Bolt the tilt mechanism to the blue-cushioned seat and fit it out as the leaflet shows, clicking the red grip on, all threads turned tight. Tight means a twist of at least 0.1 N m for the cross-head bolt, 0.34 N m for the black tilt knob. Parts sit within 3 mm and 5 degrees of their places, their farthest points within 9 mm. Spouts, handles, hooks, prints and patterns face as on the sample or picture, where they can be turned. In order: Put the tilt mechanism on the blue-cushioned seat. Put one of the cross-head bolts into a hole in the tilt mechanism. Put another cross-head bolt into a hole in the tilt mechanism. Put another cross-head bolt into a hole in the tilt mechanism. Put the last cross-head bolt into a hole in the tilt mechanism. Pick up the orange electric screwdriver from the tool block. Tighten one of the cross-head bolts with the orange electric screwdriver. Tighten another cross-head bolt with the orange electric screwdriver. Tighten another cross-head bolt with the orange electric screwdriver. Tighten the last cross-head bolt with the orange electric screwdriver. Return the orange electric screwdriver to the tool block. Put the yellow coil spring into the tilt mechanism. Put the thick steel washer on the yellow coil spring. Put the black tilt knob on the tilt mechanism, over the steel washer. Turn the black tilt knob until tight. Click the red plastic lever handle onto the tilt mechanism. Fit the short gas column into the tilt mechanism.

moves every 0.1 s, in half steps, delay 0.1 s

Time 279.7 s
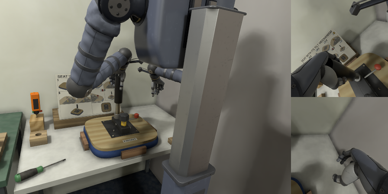C518 R525591550500600500546500589040t515519624i524575625m506575625r490540566l478539559e582548485 L468571504497600500538501408041t516481624i521425625m503424625r488433622l472432609e441548414

L497536497
L497538497
L497538497
L495538496
L495538496
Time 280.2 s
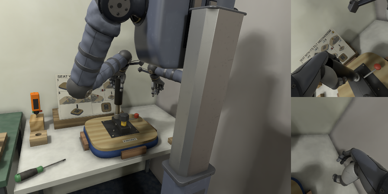C518 R525591550500600500546500589040t515519624i524575625m506575625r490540566l478539559e582548485 L468574504497600500538501408041t516480624i521425625m503424625r487435621l472432609e442549414

L495538496
L495538496
L495538496
L497540497
L497540497
